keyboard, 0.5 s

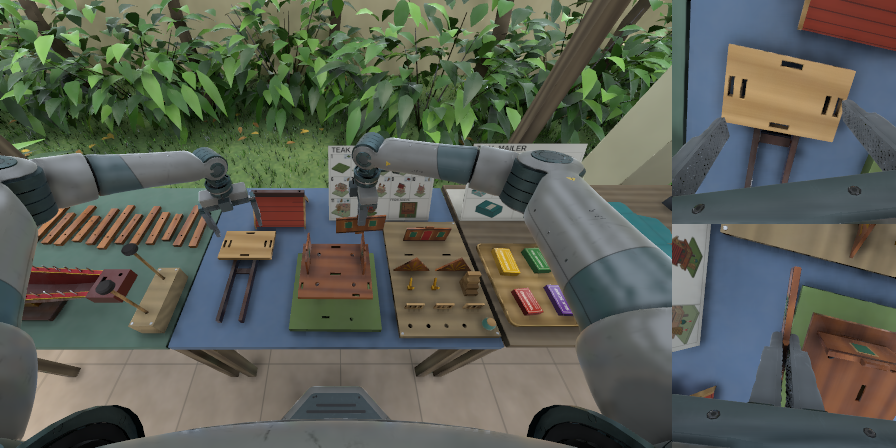R 83 601 516, 0 100 0, 9 0 -100, 5. L -330 648 525, 0 100 0, 94 0 34, 128. Base. Head 0 50. Camera 1549, 0 77 64, 100 0 0

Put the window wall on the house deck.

R> a56 f2 s36 x5
